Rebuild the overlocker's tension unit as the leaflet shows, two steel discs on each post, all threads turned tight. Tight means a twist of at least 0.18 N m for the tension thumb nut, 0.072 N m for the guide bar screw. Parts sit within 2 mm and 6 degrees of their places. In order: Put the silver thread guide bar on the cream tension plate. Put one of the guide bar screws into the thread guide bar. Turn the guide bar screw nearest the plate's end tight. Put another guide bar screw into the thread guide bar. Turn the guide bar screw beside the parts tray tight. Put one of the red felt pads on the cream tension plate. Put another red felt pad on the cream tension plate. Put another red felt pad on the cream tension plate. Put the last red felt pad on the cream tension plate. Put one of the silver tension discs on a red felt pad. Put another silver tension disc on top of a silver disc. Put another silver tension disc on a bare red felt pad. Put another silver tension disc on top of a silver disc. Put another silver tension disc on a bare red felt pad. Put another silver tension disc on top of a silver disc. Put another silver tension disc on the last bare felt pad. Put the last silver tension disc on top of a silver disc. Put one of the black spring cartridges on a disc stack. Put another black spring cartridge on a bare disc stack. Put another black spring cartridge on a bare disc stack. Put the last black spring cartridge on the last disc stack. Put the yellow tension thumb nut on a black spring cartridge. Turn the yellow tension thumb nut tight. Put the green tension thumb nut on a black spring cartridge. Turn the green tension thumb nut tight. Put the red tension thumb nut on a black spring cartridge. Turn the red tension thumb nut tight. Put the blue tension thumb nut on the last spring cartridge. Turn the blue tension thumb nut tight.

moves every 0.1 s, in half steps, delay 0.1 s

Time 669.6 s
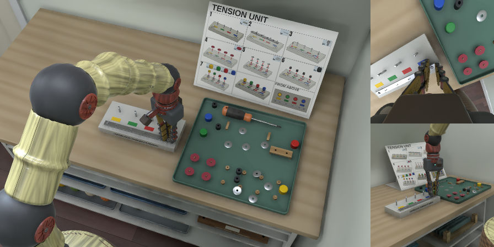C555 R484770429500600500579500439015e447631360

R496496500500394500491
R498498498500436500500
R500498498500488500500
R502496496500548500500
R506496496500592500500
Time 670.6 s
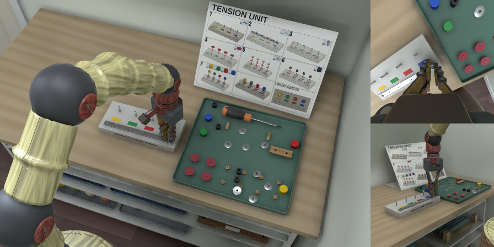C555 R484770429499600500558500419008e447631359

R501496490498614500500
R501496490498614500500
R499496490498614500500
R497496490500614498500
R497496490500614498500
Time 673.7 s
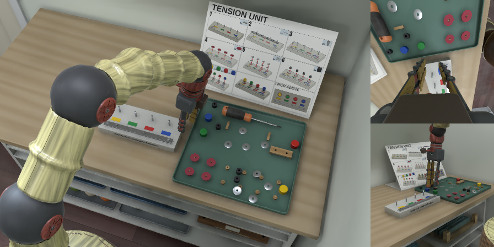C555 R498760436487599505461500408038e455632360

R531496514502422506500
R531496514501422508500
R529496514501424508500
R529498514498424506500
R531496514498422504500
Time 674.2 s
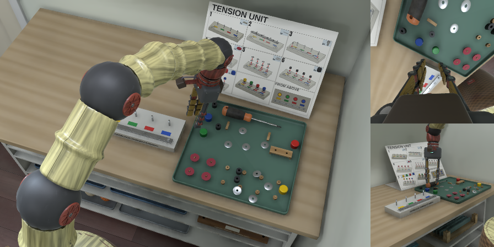C555 R506760440480598494532500405038e464640369

R531496512496422506500
R531496512496424504500
R531498514496424504500
R531498514494422502500
R531498514494422500500
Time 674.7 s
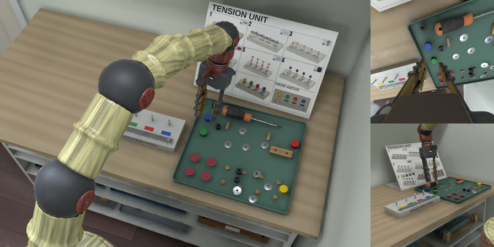C555 R515760445486596476587501451038e469650380

R531496512494424500500
R531496512494424500500
R533496514494424498500
R533498514494422496500
R533498516494422496500
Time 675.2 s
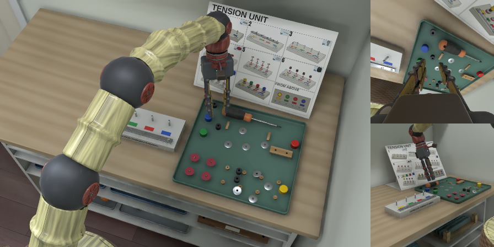C555 R524760449507594467598501522038e468656387

R531498516496424496500
R533500514496424494500
R531504514495422492500
R529510514497422492500
R525512512500428494500
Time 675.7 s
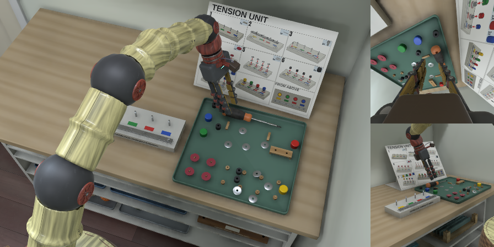C555 R533761454532592476558501582038e464654387

R517514507500452496500
R510514501502480498500
R504510500
hold
hold
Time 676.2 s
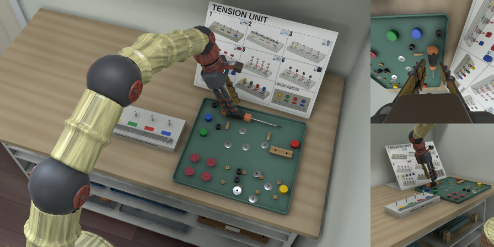C555 R536765456540591486531500595038e462651384

hold
hold
R504516498
R508534499
R510540497500502500500
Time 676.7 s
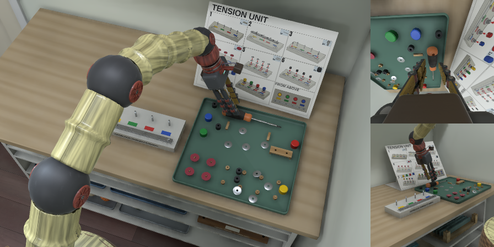C555 R537768456540591487532500595038e463652384

R510532497
R508524493
R506514494
R504504496
hold
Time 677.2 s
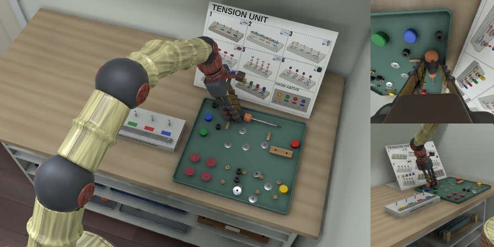C555 R539775456540591486533500595038e465657387

hold
R502498498500500500481
hold
hold
R500498496
hold
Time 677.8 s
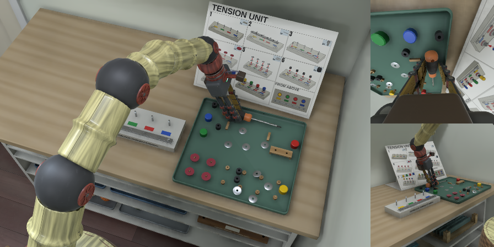C555 R539775456540591486533500595033e465657387

hold
hold
hold
hold
hold
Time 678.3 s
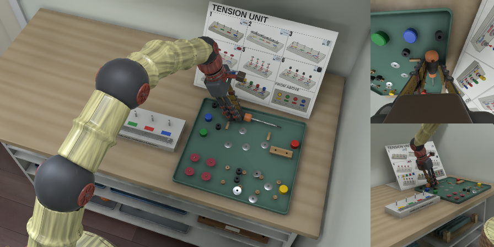C555 R539775456540591486533500595032e465657387

R500476498
R500450498
R494420498502500506500
R482410497505502514500
R456416499508504522500
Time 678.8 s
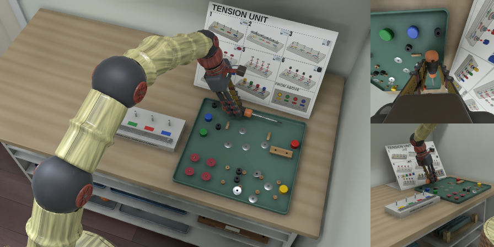C555 R538767456538591487532500595032e464652384

R428432501510504527500
R412442502510504531500
R410448499510504533500
R412454496513504535500
R415454496513506535500
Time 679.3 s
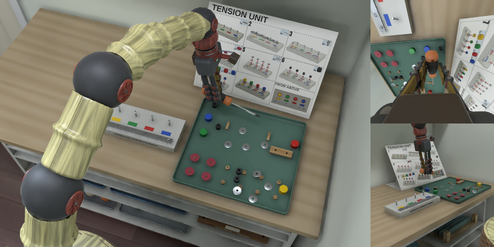C555 R519749457515599494536500593032e459640375

R419454494512506533500
R419456494514504533500
R421458492514504533500
R423460492514504533500
R425464489514504533500
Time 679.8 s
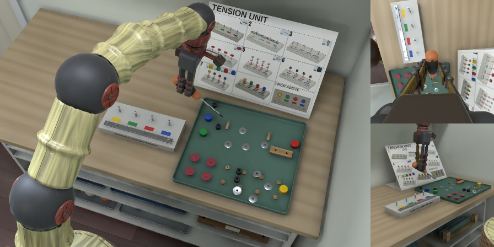C555 R497738456485599507540499591032e455632366

R427466487514504533500
R429468485514504533500
R431470485514504533500
R431474483514504533500
R430478481516504533500
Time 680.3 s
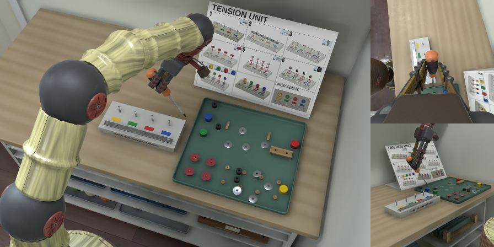C555 R477730453458588521544500590032e452627357

R432480481516504533500
R434482479516504533500
R434486479516504531500
R434490477516504531500
R434492477516504531500
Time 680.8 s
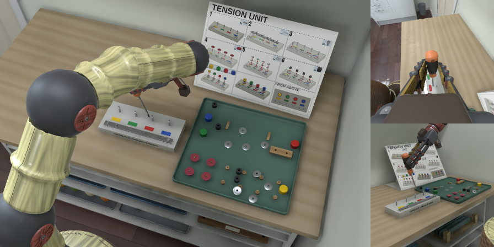C555 R458726448436569535548500588032e449624350

R436496477516504529500
R439500482512502521500
R439504488507502514500
R447514494
R462522495
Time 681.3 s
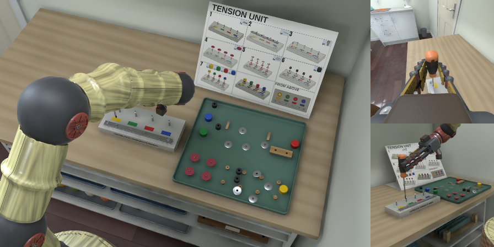C555 R441727444425549544551500586032e446625347

R480522495
R494518496
hold
R500500496
hold
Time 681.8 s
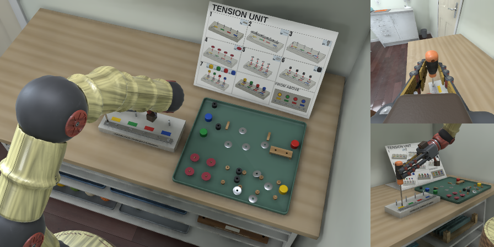C555 R435732444425548545551500586032e446626349

hold
hold
R500500500
R496502504
R496504504
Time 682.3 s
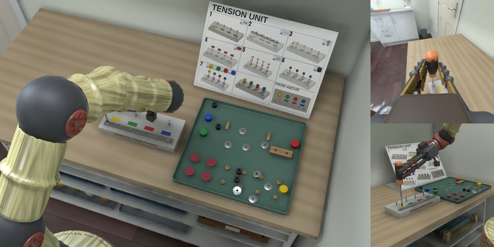C555 R435733444425548545551500586032e446626349

R498504500
R502502496502500502500
R502500496
R502500498
R500500498
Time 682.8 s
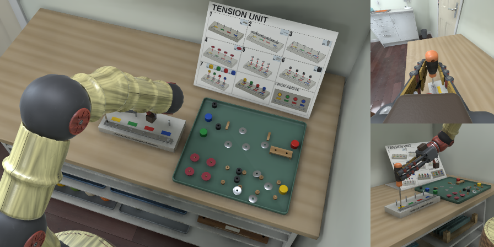C555 R435734445424547545551500586032e446627350

R500500498
R500496498
hold
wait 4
R500496498500502500500
R500498496500516500500
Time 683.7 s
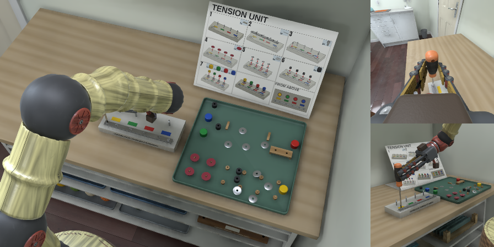C555 R435735445424548545551500586032e446627351

R499502492502528500500
R499502490502534500500
R499502492500534500500
R500502496496534500500
R500502496496532500500
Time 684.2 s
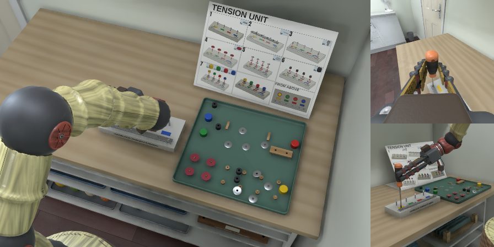C555 R434735444438546563571499571032e440624341

R497502492498520498500
hold
R502502498496500500500
R502502498
hold
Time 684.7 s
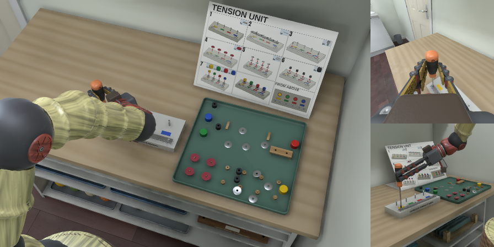C555 R434735444448547571580500559032e436622336

R498502496498504498500
R498502494498514498500
R496502494498526498500
R497502492498534500500
R497502490498534500500
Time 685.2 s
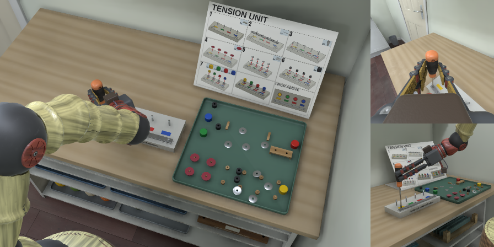C555 R433735444455547576586499551032e432622331

R499502492496520500500
hold
R502504498496502502500
hold
hold
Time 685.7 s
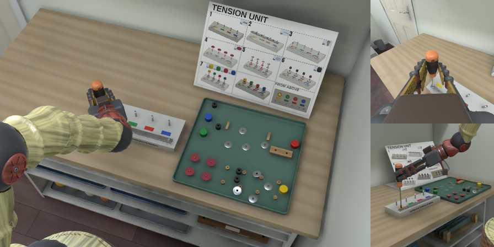C555 R433734443467547582593500537032e428621325

R498502498498494498500
R502500498498486500500
R502498496
R500490496500496500500
R498472494500496498500
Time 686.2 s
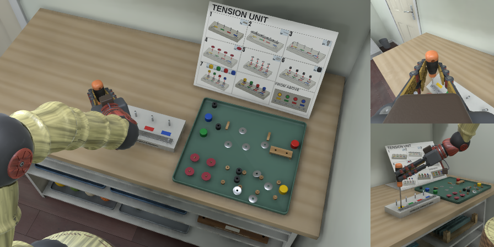C555 R434735443462547580591501542032e430621328

R506456494500492498500
R537460489500484500500
R567476479502476500500
R588490472502472500500
R596496467502470500500
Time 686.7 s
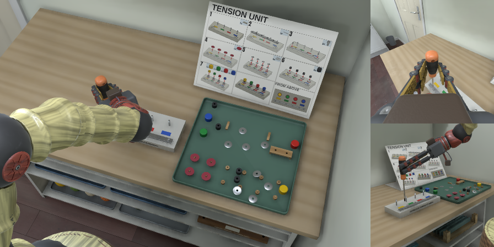C555 R441727441454548575585499552032e432619327

R598498467500468500500
R598498467500468500500
R596498467500470500500
R592496467502470500500
R580498470502474500500
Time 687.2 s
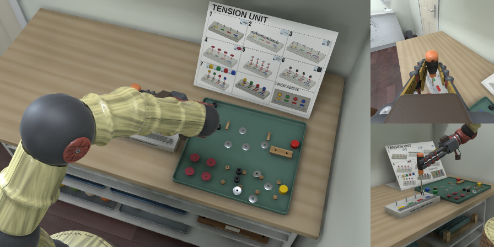C555 R467727432435548559567500574032e453625339

R568500475502478500500
R553506482500482500500
R537514487500486500500
R520518493
R508516495
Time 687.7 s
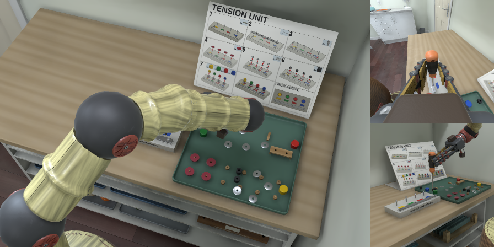C555 R485729427425548545551499586032e468632346

R500508496
hold
hold
hold
hold
hold
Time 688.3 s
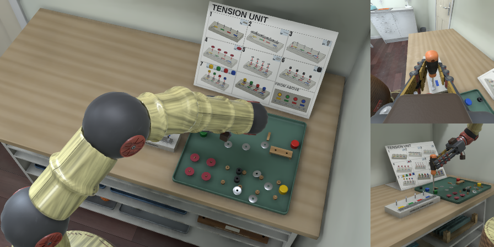C555 R486732426425548545551499586032e470634346

R496496498
hold
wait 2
R500498498
R502502496
R502504496
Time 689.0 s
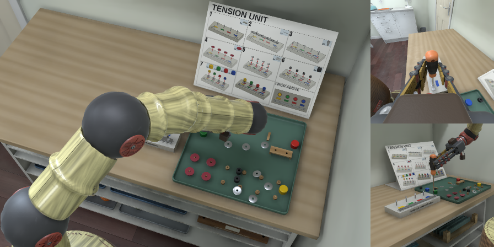C555 R485732426424548545551499586032e470634346

R500504496
R500502496
R500502498
R498502498
R498502498
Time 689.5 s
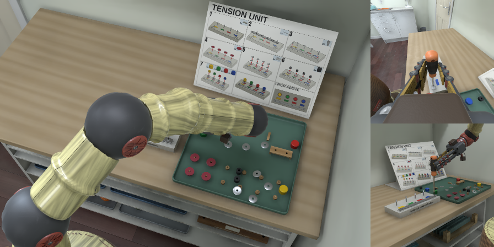C555 R486734426425548545551499586032e471635347

R498502498
hold
R498496498
hold
hold
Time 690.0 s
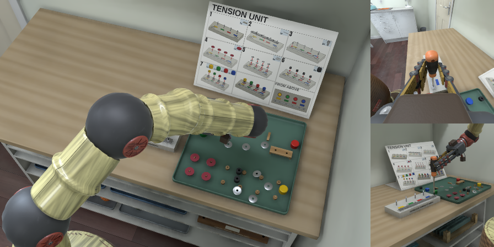C555 R486734426424548545551499586032e471635347

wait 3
R500498498500502500500
R500500498500514500500
R498502496500528500500
R495500492500534500500
R495498490500536498500
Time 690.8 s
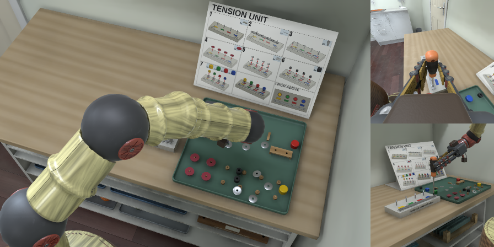C555 R486735426429547553559499580032e468633344

R498500494498534500500
R498500496496532500500
R500500498496518500500
hold
hold
